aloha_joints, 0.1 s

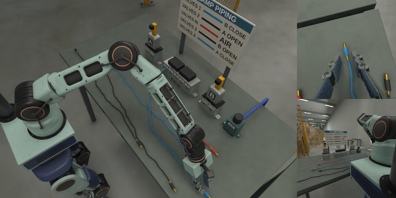R joints 18 65 -47 87 50 28 8, 416 -531 49, 2 -43 -90, -100 -6 0, 30. Torso joints 437. Base. Camera 79 -606 1008, 35 47 -81, 80 -59 0
[0.306, 1.127, -0.814, 1.515, 0.881, 0.492, 0.136, 0.21, 0.437, 0.000, 0.000, 0.000]

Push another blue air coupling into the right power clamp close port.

[0.315, 1.150, -0.814, 1.490, 0.883, 0.498, 0.152, 0.21, 0.437, 0.000, 0.000, 0.000]
